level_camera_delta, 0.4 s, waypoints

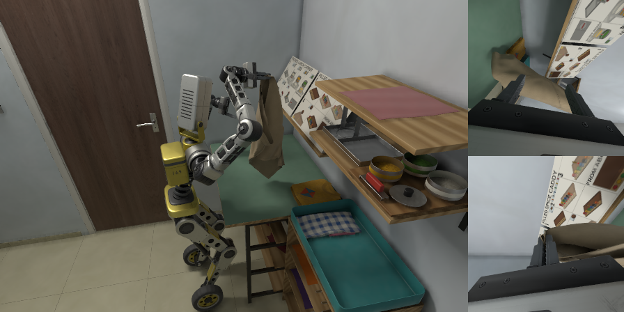R 142 363 1279, 90 19 40, 0 90 -43, 4. L -13 657 1593, 84 21 -49, 27 -96 4, 80. Base. Camera 1826, -3 53 85, 100 5 0

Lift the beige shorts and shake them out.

R495492498516508522501 L500500500 B500500500
